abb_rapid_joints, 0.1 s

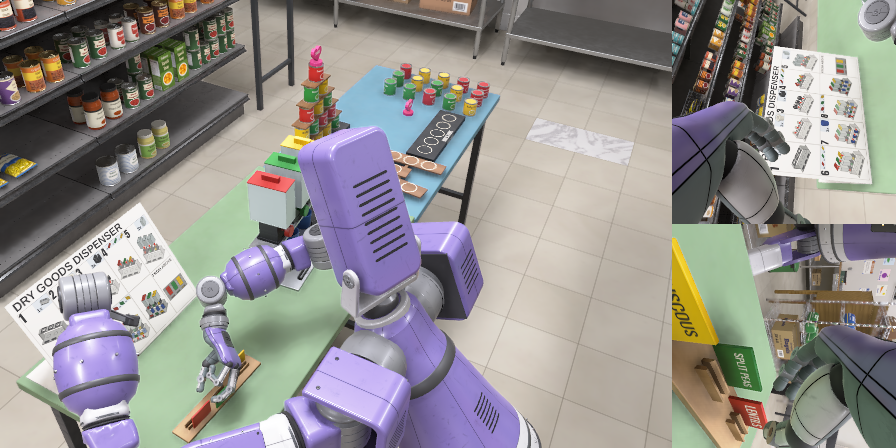R joints 96 22 -87 74 133 -71 -157, 448 85 72, 8 78 -61, -99 10 0, 32, tips 15 23 124, 24 70 125, 6 70 125, -10 40 66. L joints 120 56 -59 97 82 -78 -22, 589 243 367, 34 24 -91, -58 82 0, 68, tips 15 -5 125, 24 -88 125, 7 -88 125, -10 -40 66. Torso joints 386. Base. Camera -162 720 1248, 34 -70 -63, -89 -46 3
T_ROB_R: MoveAbsJ [96.0,21.6,-86.7,74.3,132.7,-70.6,-156.9], vmax, fine, tool0;
T_ROB_R: g_MoveTo 31.7;
T_ROB_R: Set_thumb [15.3,23.3,124.0];
T_ROB_R: Set_index [23.6,70.0,125.1];
T_ROB_R: Set_middle [5.9,69.8,125.4];
T_ROB_R: Set_ring [-10.1,40.2,65.8];
T_ROB_L: MoveAbsJ [119.6,55.6,-59.4,97.3,82.3,-78.1,-22.3], vmax, fine, tool0;
T_ROB_L: g_MoveTo 68.2;
T_ROB_L: Set_thumb [15.0,-5.0,124.7];
T_ROB_L: Set_index [23.8,-88.0,125.4];
T_ROB_L: Set_middle [6.8,-88.3,125.2];
T_ROB_L: Set_ring [-10.2,-39.9,65.8];
Set_torso [386.3];
Set_base [0.0,0.0,0.0];

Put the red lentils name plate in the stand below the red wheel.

T_ROB_R: MoveAbsJ [95.1,20.1,-86.8,72.8,132.0,-70.1,-157.4], vmax, fine, tool0;
T_ROB_R: g_MoveTo 23.8;
T_ROB_R: Set_thumb [15.3,27.0,124.0];
T_ROB_R: Set_index [23.6,66.3,125.1];
T_ROB_R: Set_middle [6.0,65.4,125.4];
T_ROB_R: Set_ring [-10.1,40.2,65.2];
T_ROB_L: g_MoveTo 68.8;
T_ROB_L: Set_index [23.7,-88.1,125.3];
T_ROB_L: Set_middle [6.7,-88.5,125.2];
T_ROB_L: Set_ring [-10.2,-40.0,65.1];
Set_base [0.0,-0.1,0.0];
